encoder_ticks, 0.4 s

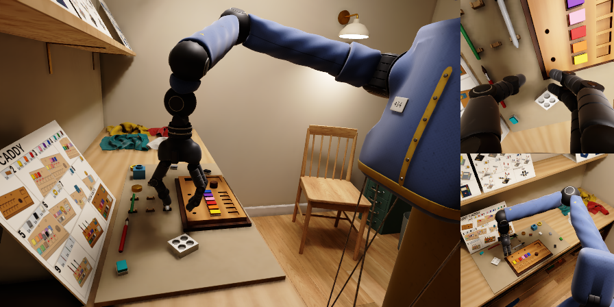R joints 105 18 -114 97 -70 12 0, 767 -14 894, -1 -1 -100, -98 21 1, 43, tips 0 -34 177, 15 32 178, -15 32 178. Torso joints 659. Base. Camera 740 646 1237, -15 -94 -30, -99 13 8
3244,2256,754,3157,1246,2185,2053,43,0,-34,177,15,32,178,-15,32,178,659,0,0,2048

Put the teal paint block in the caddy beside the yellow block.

3226,2133,754,2984,1248,2229,2263,44,0,-34,177,15,31,178,-15,32,178,659,0,0,2048
